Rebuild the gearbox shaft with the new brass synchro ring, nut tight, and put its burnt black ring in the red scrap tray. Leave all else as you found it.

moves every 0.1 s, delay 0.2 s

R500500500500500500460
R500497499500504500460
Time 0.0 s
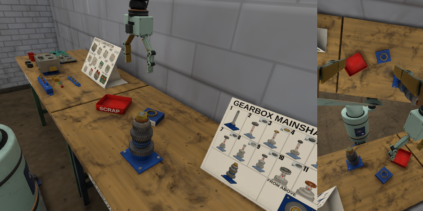C529 R477579484500600500565500424176e422415416

R500493497500509500460
R501490490500514500460
R503489482500517500460
R504490474500519500460
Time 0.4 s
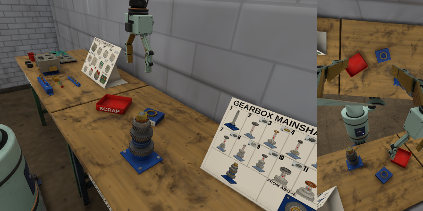C529 R477577483500600500558500418154e422414415

R505493469500519500460
R506496465500519500460
R506497464499518500460
R506498464499518501468
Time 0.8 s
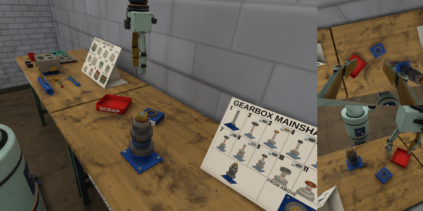C529 R479574472500600501533501406097e420410407

R506500464499519501500
R506500464498519500500
R506500464498519500500
R506500464498518500500
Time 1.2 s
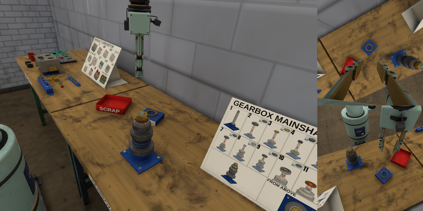C529 R481573457500600501506502400058e419407398

R506500464499518500500
R505499464499518500500
R506499464498519499500
R506501464498519500500
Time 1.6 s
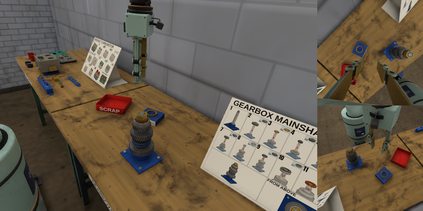C529 R483573442500600502479502402058e419404390

R506500465498519500500
R506500463498518500500
R506500464498518500500
R506500464498519500500
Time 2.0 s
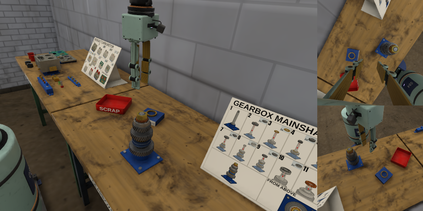C529 R485573426500600501452501412058e418402382

R506500464498519499500
R506500465498519499500
R505500465498518500500
R506500467498518500500
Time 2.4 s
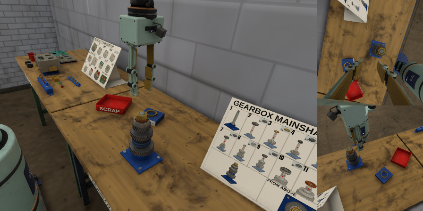C529 R487573411500600501430501428058e417400375

R505500470498519500500
R503499476498518500500
R503500483498516500500
R502500491498511500500
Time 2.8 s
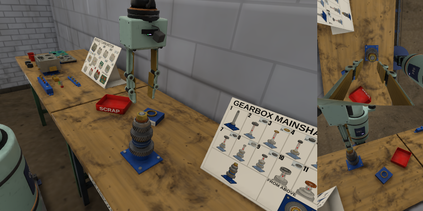C529 R489573398500600502413500450058e417399369

R501500497
hold
hold
R500502500
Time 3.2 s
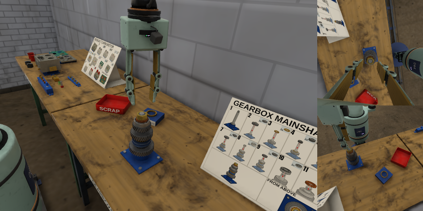C529 R489573394499600501407500462058e417399367

R499510500500504499500
R499520500500508499500
R500528501500509500500
R500531501500509500500
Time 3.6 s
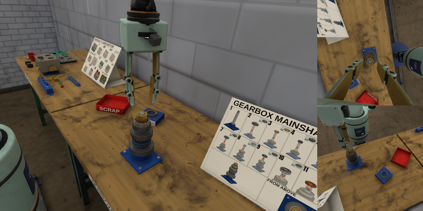C529 R489576394500600500406500465058e418400368

R500526500500510500500
R499518500500509499500
R500509500500506499500
hold
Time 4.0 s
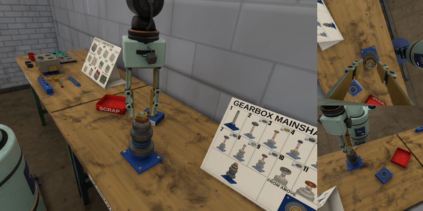C529 R489587394499600500402499479058e428404371

hold
hold
R500500500500499500460
R500500499500500500460
